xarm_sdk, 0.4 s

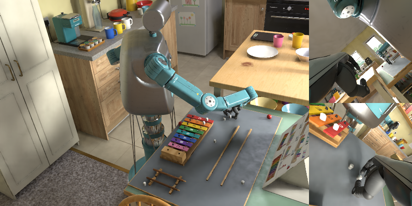R 465 -144 11, 0 0 -100, -63 78 0, 13, tips 17 27 106, 17 67 108, 7 44 74. L 159 321 182, 59 -49 -64, -49 41 -76, 19, tips 16 -23 106, 17 -71 108, 7 -44 74. Base. Camera 46 -1584 1098, -1 84 -54, 99 -5 -9
right.set_servo_cartesian([465.4, -143.7, 11.0, 179.8, -0.2, -141.3])
right.set_gripper_position(116)
right.move_thumb(17.3, 27.1, 106.1)
right.move_index(17.2, 66.9, 108.1)
right.move_middle(6.6, 43.6, 73.7)
left.set_servo_cartesian([158.7, 321.1, 181.8, -130.1, 0.2, -129.8])
left.set_gripper_position(171)
left.move_thumb(16.4, -23.0, 106.2)
left.move_index(16.9, -70.7, 107.6)
left.move_middle(6.5, -43.8, 74.0)
base.move(0.0, 0.0, 0.0)

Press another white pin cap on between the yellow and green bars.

right.set_servo_cartesian([465.5, -143.5, 11.3, 179.9, -0.1, -141.3])
right.set_gripper_position(51)
right.move_thumb(18.3, 32.1, 107.1)
right.move_index(18.3, 60.8, 108.1)
right.move_middle(6.6, 43.7, 73.3)
left.set_servo_cartesian([158.8, 321.2, 181.7, -130.1, 0.1, -129.8])
left.set_gripper_position(174)
left.move_thumb(16.3, -23.1, 106.1)
left.move_index(16.8, -70.7, 107.5)
left.move_middle(6.5, -43.7, 73.5)
